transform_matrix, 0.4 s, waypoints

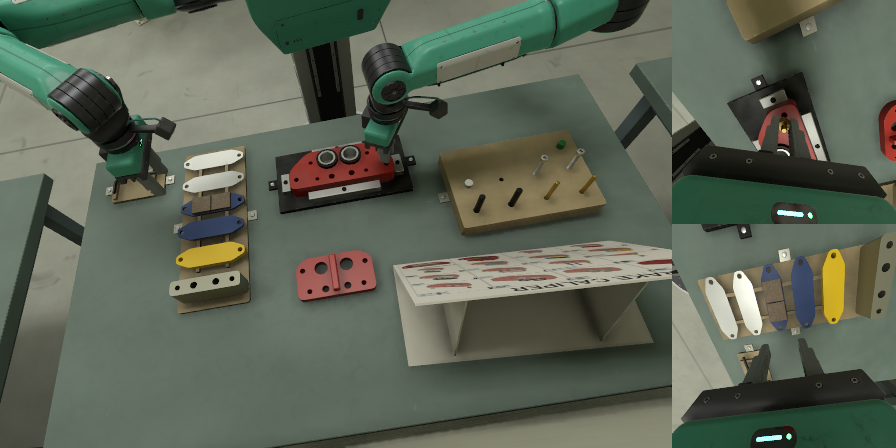R 408 -419 954, 0 0 -100, 99 -12 0, 41. L 445 32 884, -1 0 -100, 78 -63 -1, 14. Base. Camera 918 -126 1541, -46 2 -89, 25 96 -11
right matrix: 0.120 0.993 0.001 0.408 0.993 -0.120 0.000 -0.419 0.000 0.001 -1.000 0.954; gripper: 0.041
left matrix: 0.630 0.776 -0.007 0.445 0.776 -0.630 0.004 0.032 -0.001 -0.008 -1.000 0.884; gripper: 0.014
base: 0.000 0.000 0.000

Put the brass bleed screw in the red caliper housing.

right matrix: 0.120 0.993 0.001 0.409 0.993 -0.120 -0.001 -0.419 -0.001 0.001 -1.000 0.954
left matrix: 0.630 0.776 -0.007 0.446 0.776 -0.630 0.004 0.033 -0.001 -0.008 -1.000 0.876; gripper: 0.000
